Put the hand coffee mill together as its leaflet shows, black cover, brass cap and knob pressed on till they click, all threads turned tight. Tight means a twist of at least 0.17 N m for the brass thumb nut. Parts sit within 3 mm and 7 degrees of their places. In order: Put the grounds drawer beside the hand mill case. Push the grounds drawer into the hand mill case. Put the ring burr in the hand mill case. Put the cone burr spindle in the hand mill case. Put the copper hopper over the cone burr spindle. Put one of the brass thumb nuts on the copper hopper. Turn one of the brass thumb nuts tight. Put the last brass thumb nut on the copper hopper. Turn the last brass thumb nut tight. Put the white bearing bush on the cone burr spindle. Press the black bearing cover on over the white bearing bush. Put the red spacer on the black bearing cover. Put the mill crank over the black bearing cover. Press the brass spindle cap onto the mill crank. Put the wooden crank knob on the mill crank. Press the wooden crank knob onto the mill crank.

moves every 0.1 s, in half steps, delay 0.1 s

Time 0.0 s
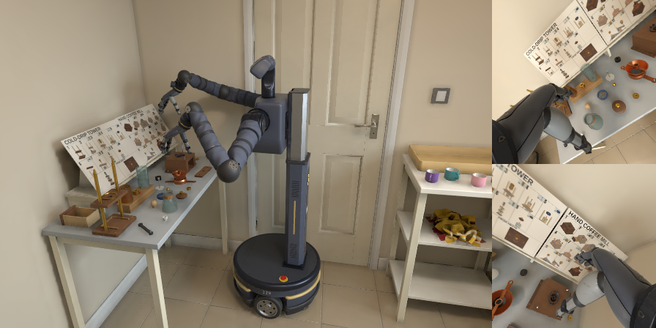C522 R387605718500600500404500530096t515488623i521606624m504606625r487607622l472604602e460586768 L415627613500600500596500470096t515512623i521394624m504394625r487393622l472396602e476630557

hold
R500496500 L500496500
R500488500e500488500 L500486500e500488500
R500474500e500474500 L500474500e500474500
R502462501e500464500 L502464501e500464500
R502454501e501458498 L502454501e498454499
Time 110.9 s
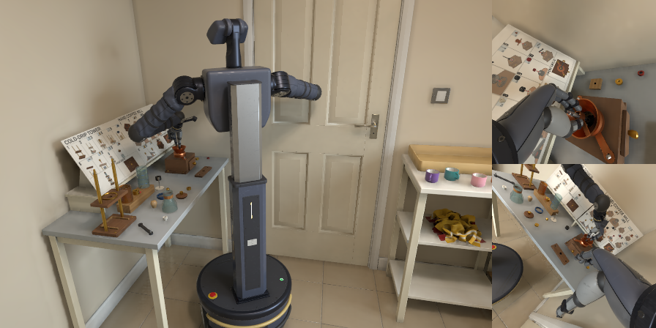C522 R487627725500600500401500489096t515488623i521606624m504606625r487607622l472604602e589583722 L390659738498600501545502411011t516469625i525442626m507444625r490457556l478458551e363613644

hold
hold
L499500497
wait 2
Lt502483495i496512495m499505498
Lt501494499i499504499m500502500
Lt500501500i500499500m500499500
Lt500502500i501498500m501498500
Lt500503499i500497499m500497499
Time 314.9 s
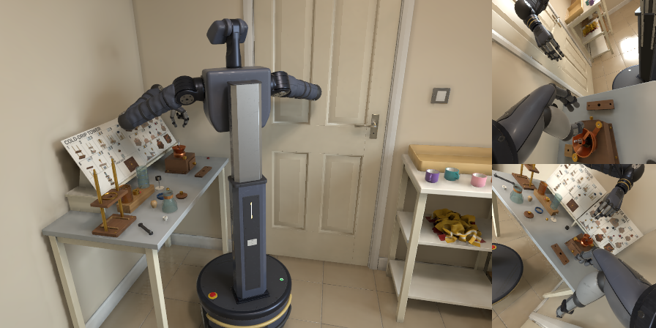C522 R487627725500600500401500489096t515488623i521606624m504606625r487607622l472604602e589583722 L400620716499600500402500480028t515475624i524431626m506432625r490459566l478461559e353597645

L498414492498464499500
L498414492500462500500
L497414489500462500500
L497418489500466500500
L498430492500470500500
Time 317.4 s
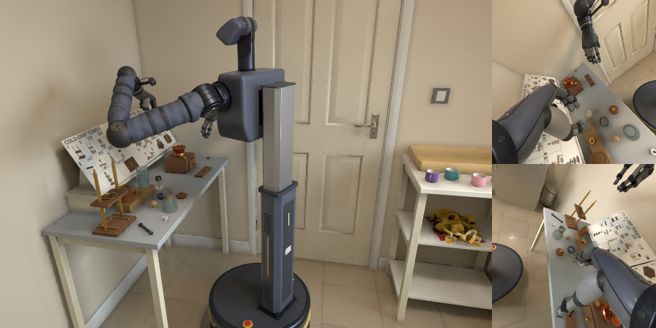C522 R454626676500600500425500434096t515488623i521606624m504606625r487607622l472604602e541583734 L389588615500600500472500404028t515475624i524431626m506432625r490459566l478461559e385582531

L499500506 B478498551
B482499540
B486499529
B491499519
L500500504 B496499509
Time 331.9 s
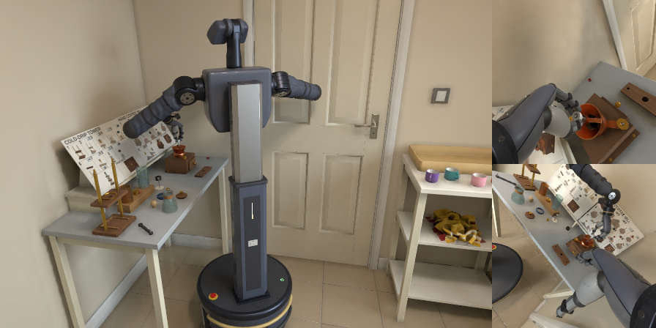C522 R487627724500600500401500488096t515488623i521606624m504606625r487607622l472604602e589583722 L392650738499600501451501413013t515470624i524443626m506441625r490457557l478459551e359607641

L500512500
L500512500
L500510500
L500510500
L502510501
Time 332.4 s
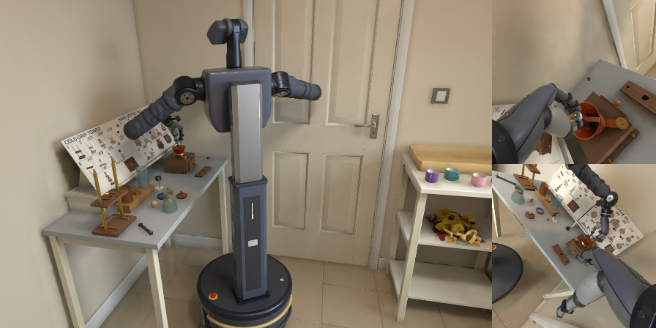C522 R487627724500600500401500488096t515488623i521606624m504606625r487607622l472604602e589583722 L392654738499600501451501413013t515470624i524443626m506441625r490457557l478459551e360608640

L502510501
L501512498
L501512498
L501510498
L501506498
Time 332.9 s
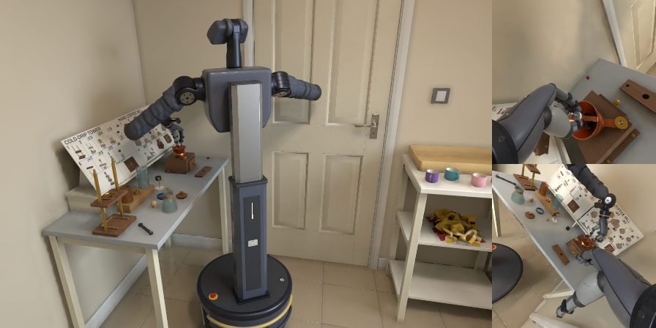C522 R486627724500600500401500488096t515488623i521606624m504606625r487607622l472604602e589583722 L392656738499600501451501413013t515470624i524443626m506441625r490457557l478459551e360609640

L501504498t503490498m500505498
Lt503489497
Lt503487496i499505498m500506497r500500499
L500500500l500500499
Li499506498
Lt502488497
Lr500499500
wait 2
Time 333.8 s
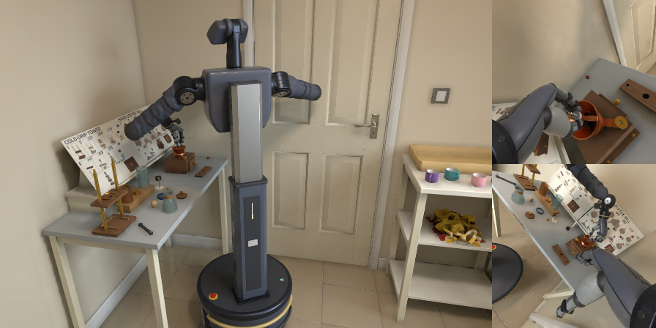C522 R486627724500600500401500488096t515488623i521606624m504606625r487607622l472604602e589583722 L392657738499600501451501413012t515469624i524443625m506441625r490457556l478459551e360609640

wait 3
Lt501494499i499503499m500503499
Lt500501500i500499500m500499500
Lt500501500i500498500m500498500
Lt500503500i500497500m500497500
Lt500503500i500496500m500496500
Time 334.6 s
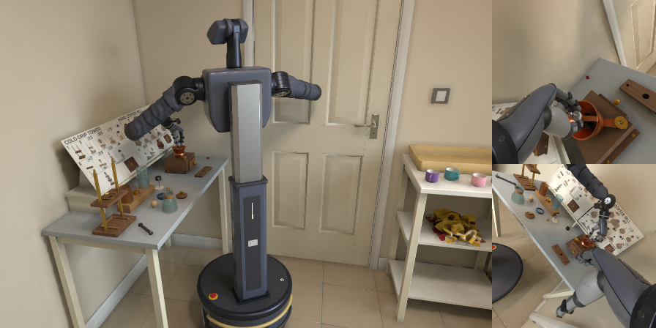C522 R487627724500600500401500488096t515488623i521606624m504606625r487607622l472604602e589583722 L392657738499600501451501413016t515472624i524442626m506440625r490457556l478459551e360609640

hold
Lt500499500i500495500m500497500r500502503l500501503
Lr500501503
L500476500r500502506l501502506
L501440498500502500500l501501503
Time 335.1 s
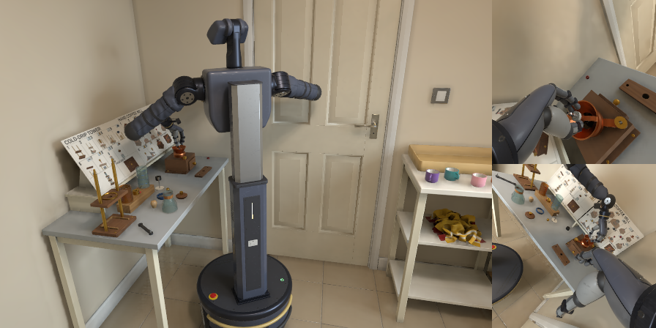C522 R487627724500600500401500488096t515488623i521606624m504606625r487607622l472604602e589583722 L392657738500600501451501413022t515473624i524435625m506435625r490458559l478460553e360609640

L491420484500504500500t500508500i500491500m500491500
L477418463500506500500t500512500i500487500m500487500r500500502l500500502
L461436438498508499500r500500502
L446466419498508499500r500500502
L441488407498508499500r500500502l500500502
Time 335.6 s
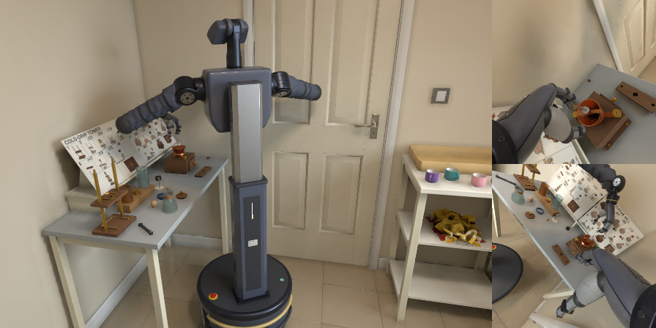C522 R487627724500600500401500488096t515488623i521606624m504606625r487607622l472604602e589583722 L386638728499600501447501415045t515483625i524423626m506423625r490459564l478461558e354599634

L440496404498510499500
L441508407498510499500r500501501
L444520411498510499500
L451544426500510500500l501500500
L461572445500510500500
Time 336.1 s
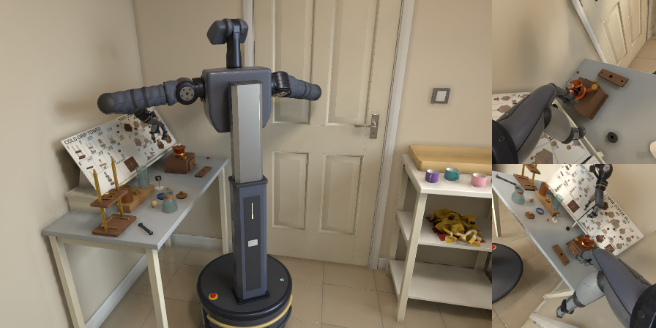C522 R486627724500600500401500488096t515488623i521606624m504606625r487607622l472604602e589583722 L371640705500600500440500420047t515484624i524422626m506422625r490460566l478461559e347571611

L476596464498508499500
L489608483498508499500
L497612494497508501500
L501610498499508502500
L502600501500508500500e524586515
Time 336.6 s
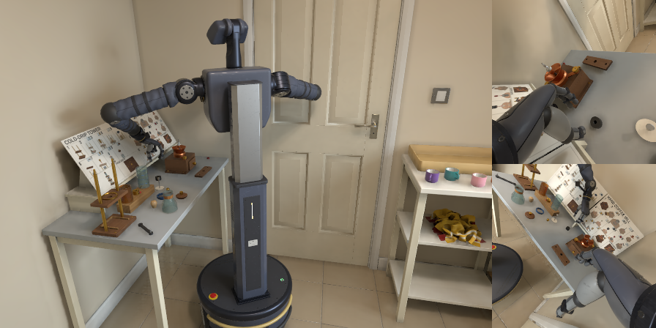C522 R486626724500600500401500488096t515488623i521606624m504606625r487607622l472604602e589583722 L365668696500600499433500425047t515484624i524422626m506422625r490460566l479461559e349581610

L502586501500506500500
L500558500499504502500
L500526500
hold
hold
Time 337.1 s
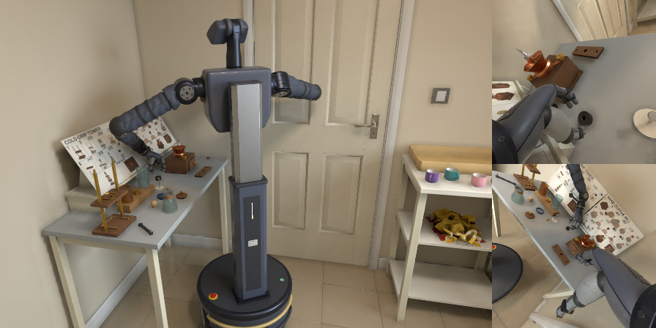C522 R486627724500600500401500488096t515488623i521606624m504606625r487607622l472604602e589583722 L365684696500600499430499428047t515484624i524422626m506422625r490460566l479461559e354597614

L501498498
hold
hold
L500502500
L500518500
L500536500503500499500
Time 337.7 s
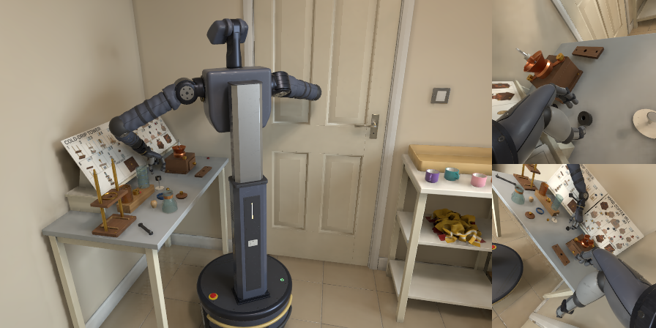C522 R486627724500600500401500488096t515488623i521606624m504606625r487607622l472604602e589583722 L366684696500600499431499428047t515484624i524422626m506422625r490460566l479461559e354597614

L500544500
L500540500
L500522500
L500506500
hold
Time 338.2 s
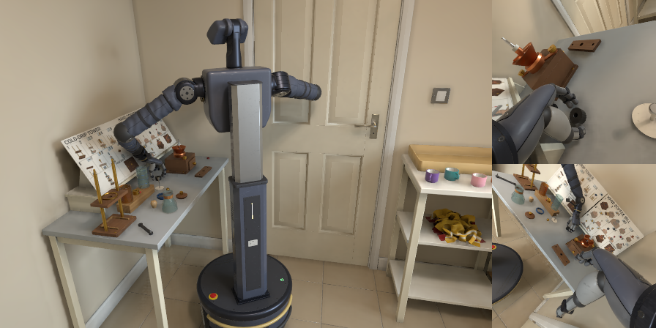C522 R486627724500600500401500488096t515488623i521606624m504606625r487607622l472604602e589583722 L366693696500600500431500428047t515484624i524422626m506422625r490460566l479461559e358604615

Lt500496500i499505500m500504500
Lt500495500m500505500
Lt500495500i500505500m500505500
Lt500495500i500505500m500505500
Lt500496500i500505500m500505500
Lt500496500i500506500m500505500
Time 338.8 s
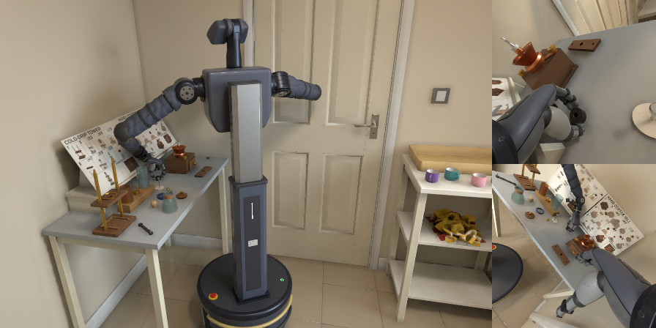C522 R486627724500600500401500488096t515488623i521606624m504606625r487607622l472604602e589583722 L366693696500600500431500428036t515479625i524428626m506428625r490460566l479461559e358604615

Lt500495500i500506500m500505500
Lt500500499i500506500m500505500
Lt500494499i500503499m500502499
Lt501482495i499508497m500506497r500499498l500500498
Lt503469490i498512495m500510495r500500497
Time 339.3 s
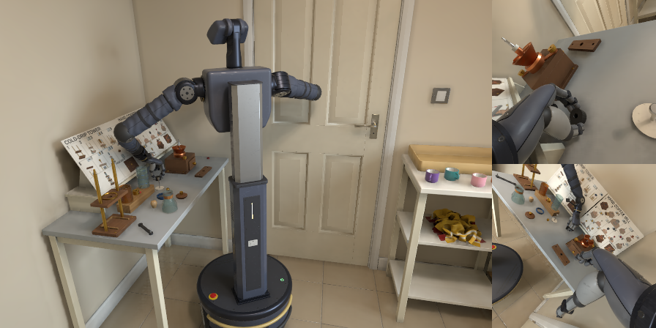C522 R487627724500600500401500488096t515488623i521606624m504606625r487607622l472604602e589583722 L366693696500600500431500428028t515478624i524435626m506434625r490460566l479461559e358604615

Lt504468489i498515495m500513495r500500497l501500497
Lm500514494r500500497
Li497516495r500500497l501499498
L500498500r500500497l500500498
L500488500r500500497l500500498
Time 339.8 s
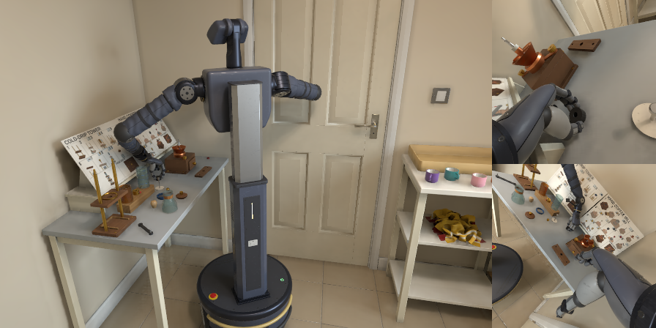C522 R487627724500600500401500488096t515488623i521606624m504606625r487607622l472604602e589583722 L365693696500600500431500428025t515474624i525434625m507434625r490460562l479461556e358604615

L500476500
L500470500r500499497l500499498
L500472500
L500482500
Lr499499499l500499499
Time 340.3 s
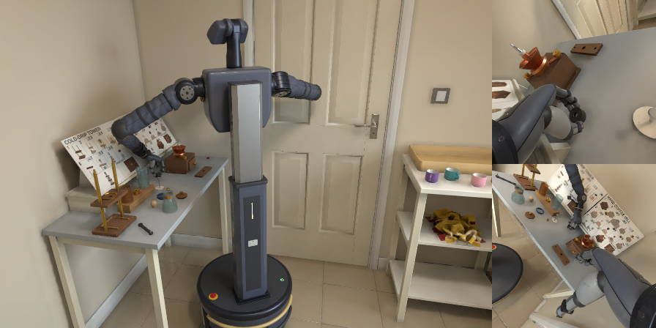C522 R487627724500600500401500488096t515488623i521606624m504606625r487607622l472604602e589583722 L365688696500600500431500428025t515474624i524434625m507434625r491460558l479460553e356600614

hold
hold
L510470515500498500500r500498499l500499499
L520442531500494500500
L529428547500492500500
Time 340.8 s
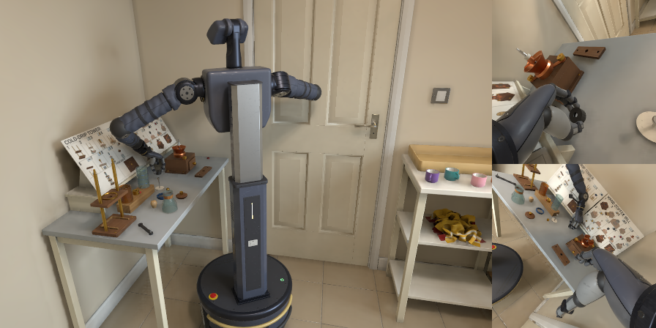C522 R486627724500600500401500488096t515488623i521606624m504606625r487607622l472604602e589583722 L367683699500600500431500427025t515474624i524434625m507434625r490458556l478458551e355598614

L536428556498490499500
L538426561498490499500
L539426562500488500500
L539428562500488500500
L540428560498488499500
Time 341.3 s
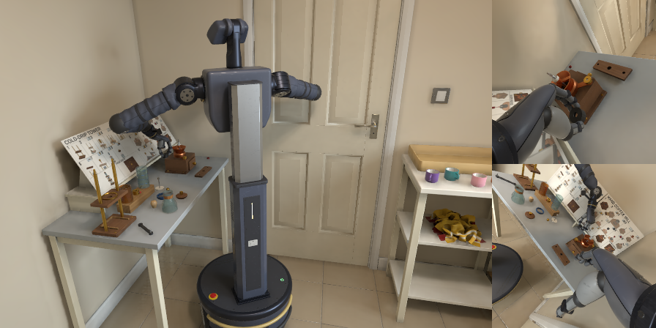C522 R486627724500600500401500488096t515488623i521606624m504606625r487607622l472604602e589583722 L376663714500600500439500421025t515474624i524434625m507434625r490457556l478458551e352595620

L539426562498488499500
L539426562500490500500
L539428562500490500500
L538432559500488500500
L532454551500490500500
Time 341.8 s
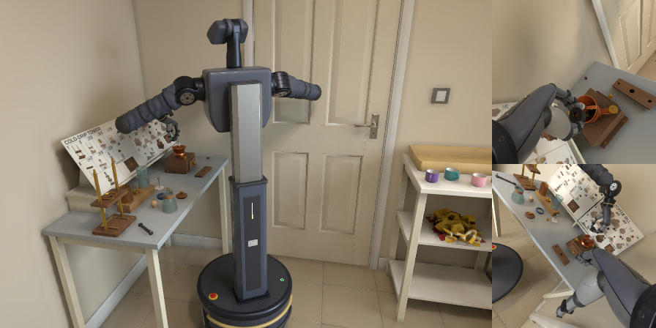C522 R486627724500600500401500488096t515488623i521606624m504606625r487607622l472604602e589583722 L387643731500600499448499415025t515474624i524434625m507434625r490457556l478458551e354599634

L525478538500494500500
L514494521
hold
hold
hold
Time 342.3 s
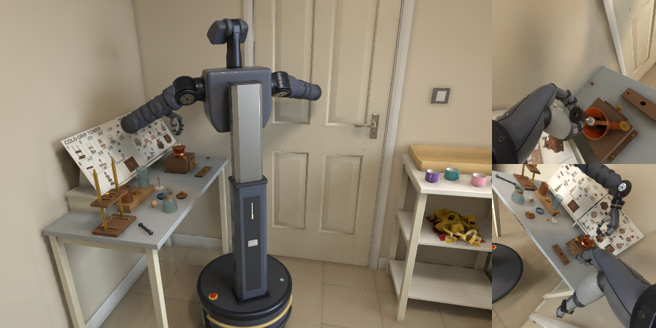C522 R487627724500600500401500488096t515488623i521606624m504606625r487607622l472604602e589583722 L391639738500600498451499413025t515474624i524434625m507434625r490457556l478458551e356602644

hold
hold
hold
L500502500500498500500
L498506499
L501510498
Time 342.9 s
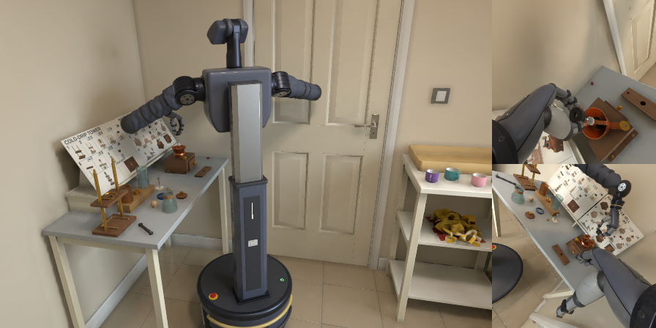C522 R487627724500600500401500488096t515488623i521606624m504606625r487607622l472604602e589583722 L391639738500600498452499413025t515474624i524434625m507434625r490457556l478458551e356602643

L501510498
L500510500
L500510500
L501512498
L499512497
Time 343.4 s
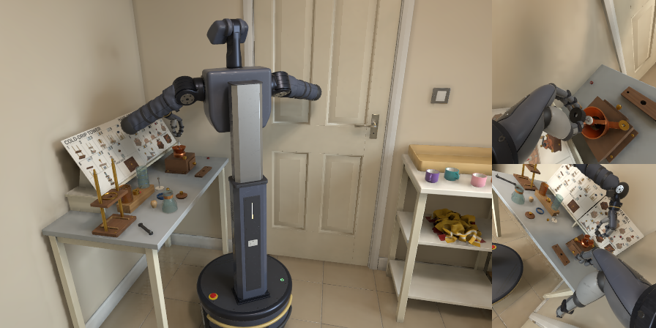C522 R487627724500600500401500488096t515488623i521606624m504606625r487607622l472604602e589583722 L391641738500600498452499412025t515474624i524434625m507434625r490457556l478458551e356602643

L498510499
L500510500t505470489m499514495
L500510500
L500510500
L500510500
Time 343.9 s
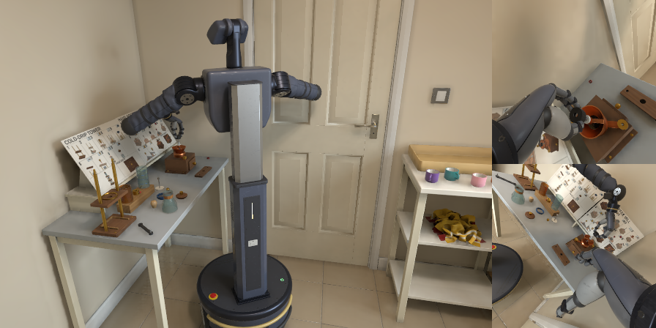C522 R487627724500600500401500488096t515488623i521606624m504606625r487607622l472604602e589583722 L391644738500600498452499412025t516474624i524434625m506434625r490457556l478458551e357603642

L500510500
L500510500
L500510500
L500510500t501470489i498516495m500513495
L500510500
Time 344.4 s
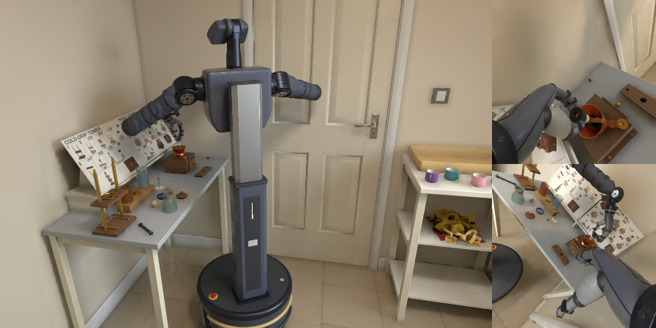C522 R487627724500600500401500488096t515488623i521606624m504606625r487607622l472604602e589583722 L391647738500600498452499412025t517474624i524434625m506434625r490457556l478458551e357604642

L501510498
L501510498
L500510500
L500510500
L502510501
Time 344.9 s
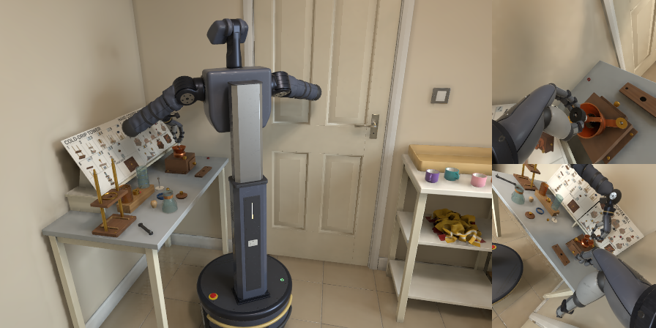C522 R487627724500600500401500488096t515488623i521606624m504606625r487607622l472604602e589583722 L391650738500600498452499412025t516474624i524434625m506434625r490457556l478458551e358605642

L500510500
L500510500
L500512500
L500512500
L498510499
